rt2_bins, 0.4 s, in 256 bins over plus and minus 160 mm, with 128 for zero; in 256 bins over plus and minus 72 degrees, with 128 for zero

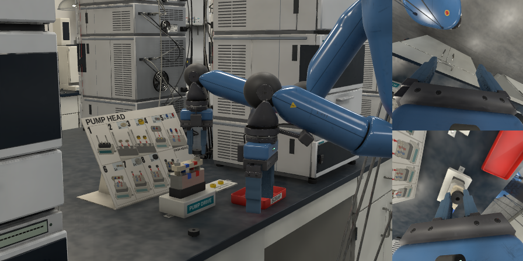R 570 -139 176, 0 0 -100, -95 -31 0, 28. L 264 287 182, 0 0 -100, 0 100 0, 94. Base. Camera 16 1274 506, 36 -92 -18, -93 -37 0

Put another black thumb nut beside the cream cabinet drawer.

0 128 128 133 128 127 219 255 128 128 128 128 128 128 0 128 128 128
